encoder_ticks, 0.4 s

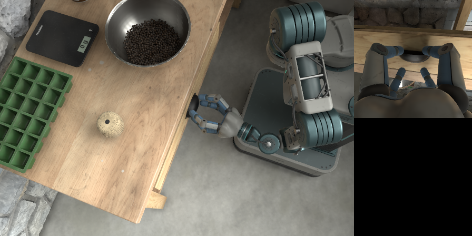R joints -29 -92 97 97 75 37 63, 406 278 51, 99 -16 -5, 15 72 67, 68, tips 0 -44 158, 44 0 158, 0 44 158, -44 0 158. Torso joints 575. Camera 278 600 1112, 17 -24 -96, -93 -36 -8
1724,999,3153,3151,2903,2472,2760,68,0,-44,158,44,0,158,0,44,158,-44,0,158,575

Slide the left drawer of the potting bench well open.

1701,1043,3171,3156,2906,2450,2769,68,0,-43,157,44,0,158,0,44,158,-44,0,158,575
